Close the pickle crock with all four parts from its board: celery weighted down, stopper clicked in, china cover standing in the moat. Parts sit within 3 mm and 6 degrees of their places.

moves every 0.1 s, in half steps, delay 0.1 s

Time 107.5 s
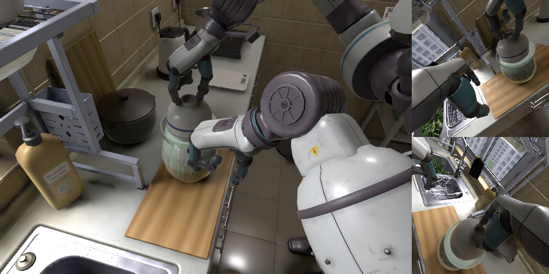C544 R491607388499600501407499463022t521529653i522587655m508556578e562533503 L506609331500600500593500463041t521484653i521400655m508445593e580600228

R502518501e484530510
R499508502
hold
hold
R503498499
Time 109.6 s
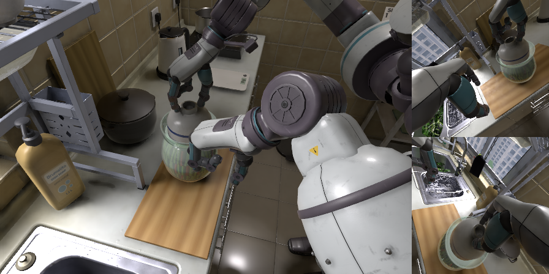C544 R491610388499600501407499463034t521521653i521595655m508555582e560537505 L506609331500600500593500463041t521484653i521400655m508445593e581600228

Rm500500507
Rm500500505
R500488500m500500504
R500468500
R506448514
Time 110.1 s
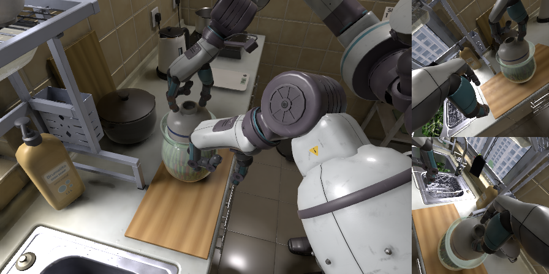C544 R491609388499600501407499463035t521520653i521596654m508554592e561536505 L506609331500600500593500463041t521484653i521400655m508445593e581600228

R514434540e539492536
R525440571t500496500i500504501e554508561
R533462595499500497500t500493500i500507501e565524580
R535484608t500490500i500510500e571536586
R534494610499500497500t500489500i500510500e573546587
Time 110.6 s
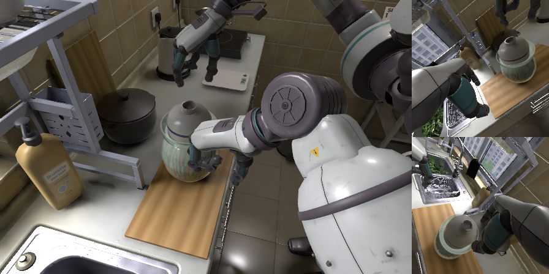C544 R496596404499600501407499463042t521515653i521601655m508554593e576539521 L506609331500600500593501463041t521484653i521400655m508445593e581600228

R532498596i500508500e566546574
R525500573t500495500i500504500e552538555
R515502545
R507502519
hold
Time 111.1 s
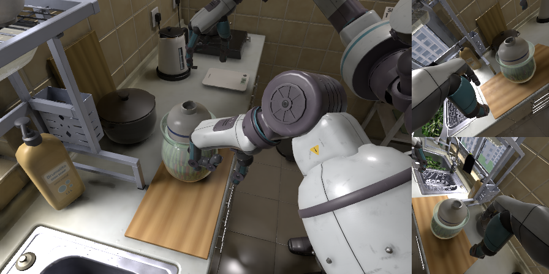C544 R503595424499600500407499462057t521505653i521610655m508554593e588548534 L506609332500600500593501463041t521484653i521400655m508445593e581600228

hold
hold
hold
hold
hold
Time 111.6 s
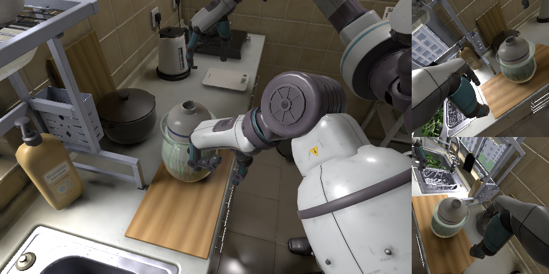C544 R503595424500600500407500463057t521505653i521610655m508554593e587548534 L506609331500600500593500463041t521484653i521400655m508445593e581600228

hold
hold
hold
hold
hold
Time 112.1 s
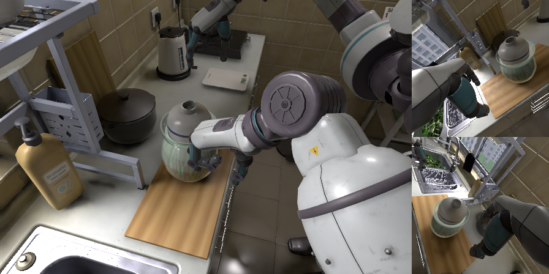C544 R503595424500600500407500463057t521505653i521610655m508554593e587548534 L506609331500600500593500463041t521484653i521400655m508445593e581600228

hold
hold
hold
hold
hold
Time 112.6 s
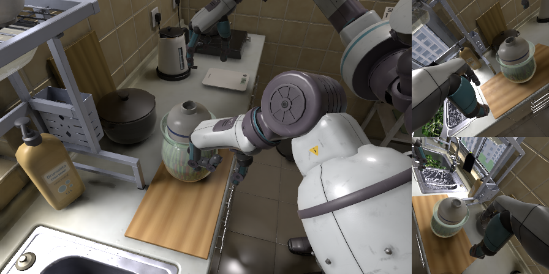C544 R503595424500600500407500463057t521505653i521610655m508554593e587548534 L506609331500600500593500463041t521484653i521400655m508445593e581600228

done
